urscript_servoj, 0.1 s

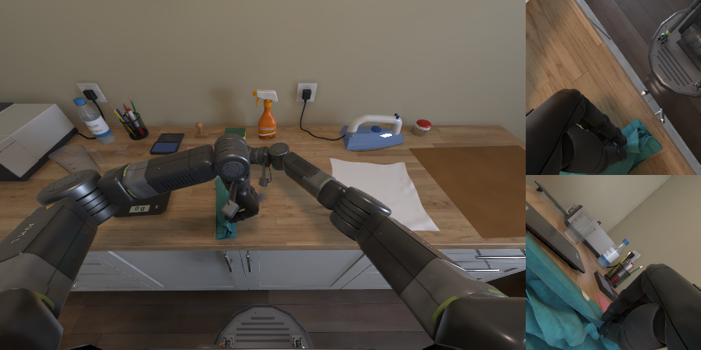R joints 58 1 -62 39 131 -39 -100, 600 141 956, 30 58 -76, 7 78 63, 0, tips 14 37 125, 18 51 126, 3 50 125, -12 47 122, -28 49 109. L joints 68 27 -75 112 72 -99 -8, 350 88 994, 0 57 -82, -4 82 57, 0, tips 14 -38 126, 22 -51 126, 4 -50 125, -13 -47 121, -28 -49 109. Torso joints 390. Base. Head 0 48. Camera 72 1 1480, 67 0 -74, 0 -100 0
servoj([1.0115, 0.0128, -1.0845, 0.6844, 2.2787, -0.6778, -1.7495]) # right
rq_move(255) # right
set_thumb([0.014, 0.037, 0.125]) # right
set_index([0.018, 0.051, 0.126]) # right
set_middle([0.003, 0.050, 0.125]) # right
set_ring([-0.012, 0.047, 0.122]) # right
set_little([-0.028, 0.049, 0.109]) # right
servoj([1.1859, 0.4640, -1.3111, 1.9486, 1.2559, -1.7289, -0.1336]) # left
rq_move(255) # left
set_thumb([0.014, -0.038, 0.126]) # left
set_index([0.022, -0.051, 0.126]) # left
set_middle([0.004, -0.050, 0.125]) # left
set_ring([-0.013, -0.047, 0.121]) # left
set_little([-0.028, -0.049, 0.109]) # left
set_torso([0.390])
set_base([0.000, 0.000, 0.0000])
set_head([-0.0014, 0.8355])

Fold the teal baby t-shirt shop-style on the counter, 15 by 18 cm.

servoj([1.0025, 0.0518, -1.0779, 0.7052, 2.2692, -0.7003, -1.7381]) # right
set_thumb([0.018, 0.063, 0.115]) # right
set_index([0.019, 0.036, 0.120]) # right
set_middle([0.004, 0.044, 0.122]) # right
set_little([-0.028, 0.050, 0.109]) # right
servoj([1.1746, 0.4209, -1.3293, 1.9218, 1.2298, -1.7171, -0.1180]) # left
set_thumb([0.018, -0.066, 0.115]) # left
set_index([0.020, -0.036, 0.120]) # left
set_middle([0.005, -0.046, 0.122]) # left
set_ring([-0.013, -0.048, 0.122]) # left
set_little([-0.028, -0.048, 0.109]) # left
set_base([0.000, 0.000, 0.0001])
set_head([-0.0044, 0.8336])
